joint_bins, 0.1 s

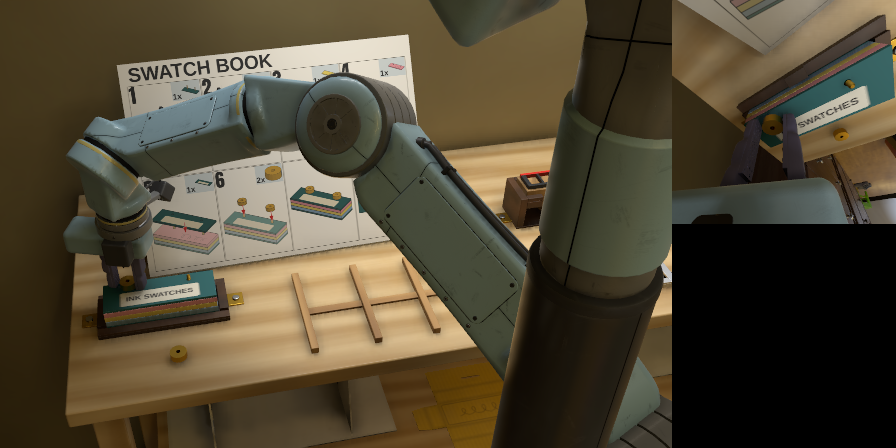R joints -24 60 36 65 -56 76 -121, 556 426 54, 0 0 -100, -35 -94 0, 26. Torso joints 426. Base. Camera -272 338 763, 77 -17 -62, -22 -98 0

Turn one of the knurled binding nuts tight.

126 127 124 129 133 126 153 51 128 128 128 128
